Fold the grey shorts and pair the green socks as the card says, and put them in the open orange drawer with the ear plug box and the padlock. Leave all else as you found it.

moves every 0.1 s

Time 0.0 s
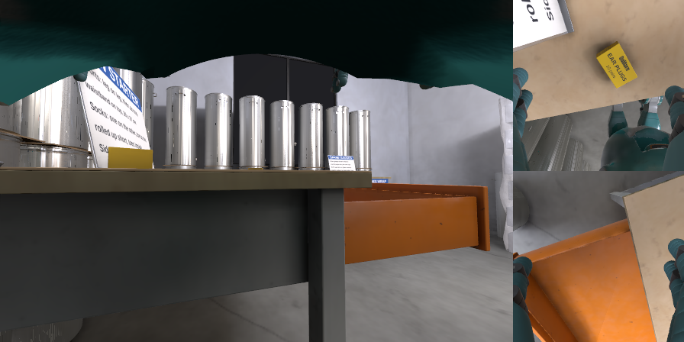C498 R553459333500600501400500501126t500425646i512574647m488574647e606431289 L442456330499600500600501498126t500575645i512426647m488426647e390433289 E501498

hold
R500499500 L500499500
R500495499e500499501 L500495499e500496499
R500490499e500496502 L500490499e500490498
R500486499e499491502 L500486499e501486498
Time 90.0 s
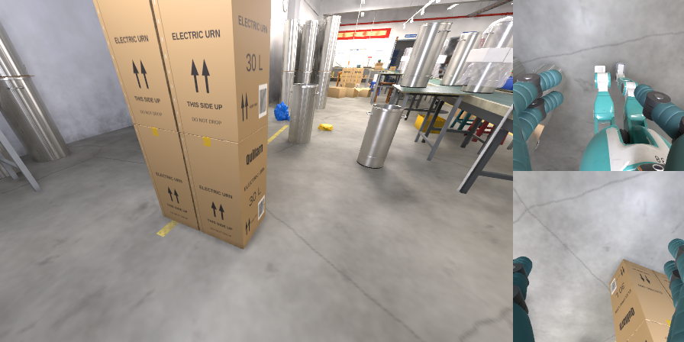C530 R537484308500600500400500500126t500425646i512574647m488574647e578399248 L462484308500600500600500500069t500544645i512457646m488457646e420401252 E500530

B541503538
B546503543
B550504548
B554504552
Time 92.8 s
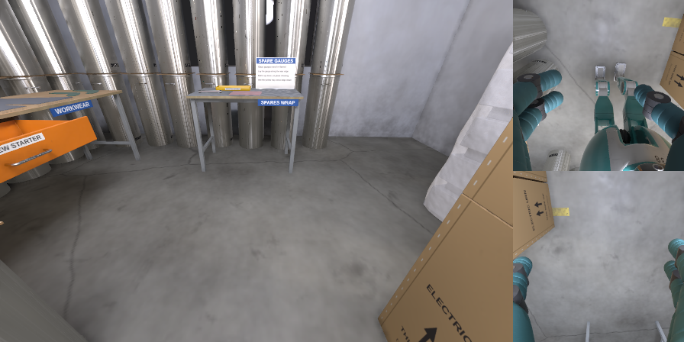C530 R537485308500600500400500500126t500425646i512574647m488574647e578399249 L462484308500600499600500500069t500544645i512457646m488457646e420401252 E500530

B516501515
B510501509
hold
B502499501
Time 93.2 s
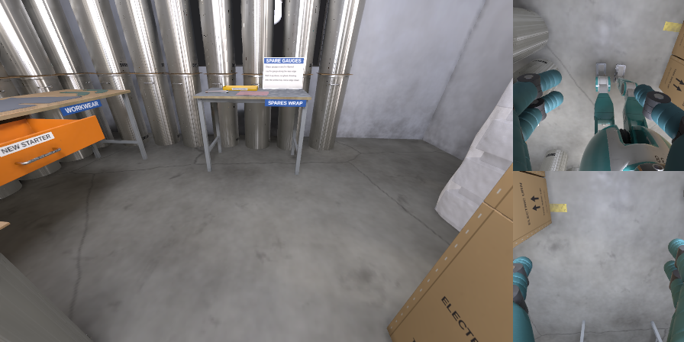C530 R537485308500600500400500500126t500425646i512574647m488574647e578399250 L462484308500600499600500500069t500544645i512457646m488457646e419401252 E500530

B506498502
B511498503
B517497503
B522496504
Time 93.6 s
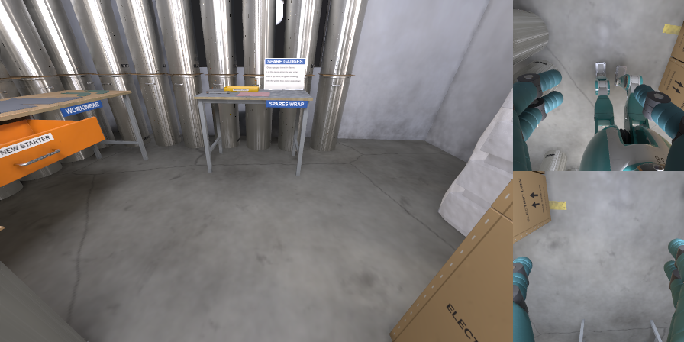C530 R537485308500600500400500500126t500425646i512574647m488574647e578399250 L462485308500600499600500500069t500544645i512457646m488457646e419401252 E500530

B526495506
B530494507
B534493507
B539493508
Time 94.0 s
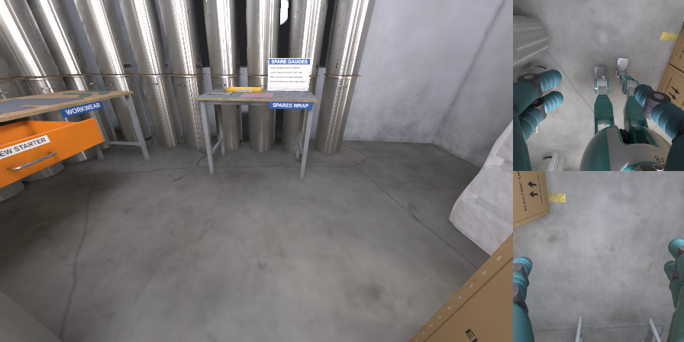C530 R537484308500600500400500500126t500425646i512574647m488574647e578399249 L462484308500600500600500500069t500544645i512457646m488457646e419401251 E500530

B542492509
B547491510
B550490511
B553490512
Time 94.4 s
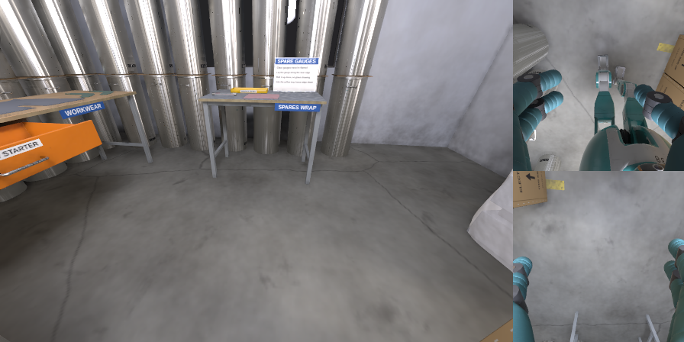C530 R537485308500600500400500500126t500425646i512574647m488574647e578399247 L462484308500600500600500500069t500544645i512457646m488457646e419401250 E500530

B556490512
B559489513
B562488513
B565488514
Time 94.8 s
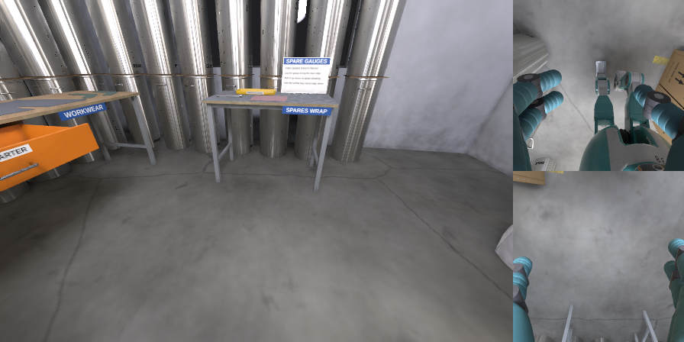C530 R537484308500600500400500500126t500425646i512574647m488574647e578399247 L462484308500600500600500500069t500544645i512457646m488457646e419401250 E500530

B567488515
B568487515
B570487515
B571487515
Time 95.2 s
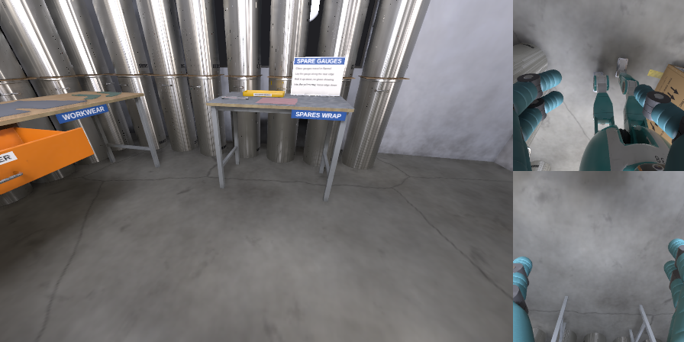C530 R537484308500600500400500500126t500425646i512574647m488574647e577399246 L462484308500600500600500500069t500544645i512457646m488457646e419401249 E500530

B572487515
B573486516
B574486516
B572487516
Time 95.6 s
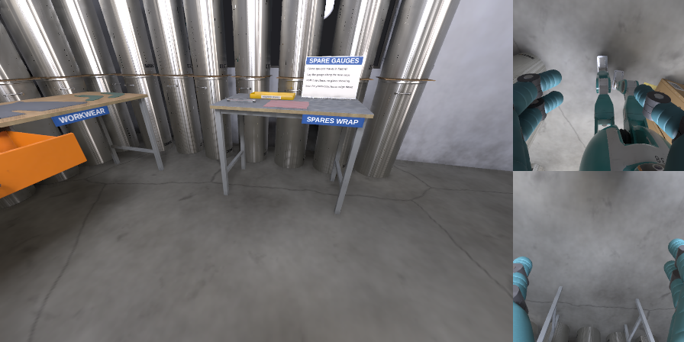C530 R537485308500600500400500500126t500425646i512574647m488574647e577399246 L462484308500600499600500500069t500544645i512457646m488457646e418401249 E500530

B572487516
B571487515
B570487515
B570487515
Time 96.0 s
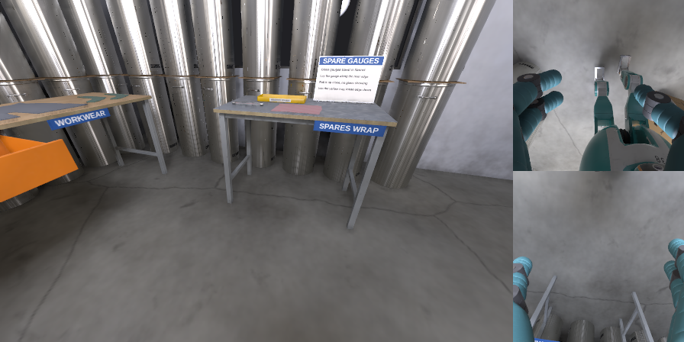C530 R537484308500600500400500500126t500425646i512574647m488574647e577399246 L462484308500600500600500500069t500544645i512457646m488457646e419401249 E500530

B568487515
B565488514
B563488514
B561488513
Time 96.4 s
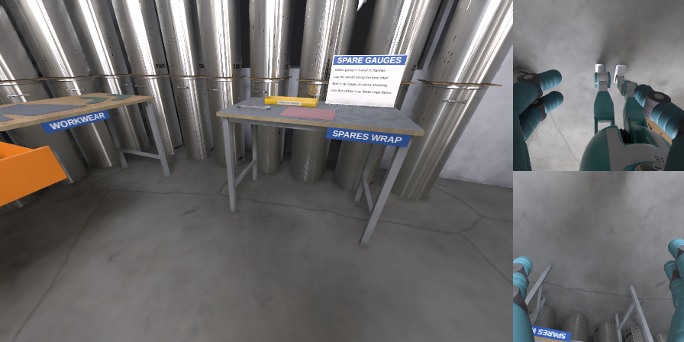C530 R537484308500600500400500500126t500425646i512574647m488574647e578399247 L462484308500600499600500500069t500544645i512457646m488457646e419401250 E500530

B558489513
B555490512
B552490511
B548491510
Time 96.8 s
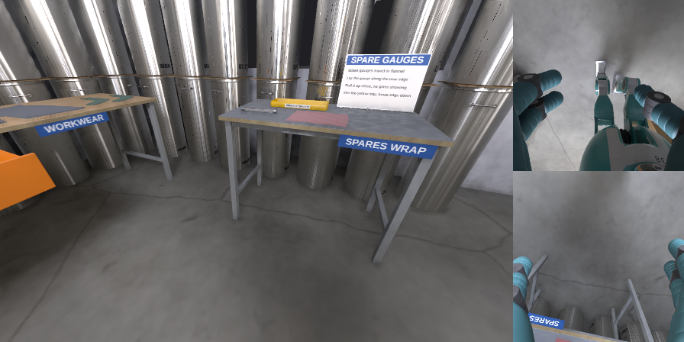C530 R537485308500600500400500500126t500425646i512574647m488574647e578399247 L462484308500600499600500500069t500544645i512457646m488457646e419401250 E500530

B544492509
B540492509
B536493508
B532494507
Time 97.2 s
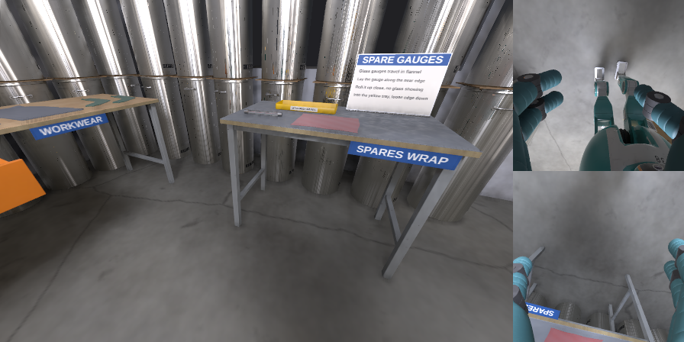C530 R537485308500600500400500500126t500425646i512574647m488574647e578399248 L462484308500600499600500500069t500544645i512457646m488457646e419401251 E500530

B527495506
B523496505
B518496504
B513497503
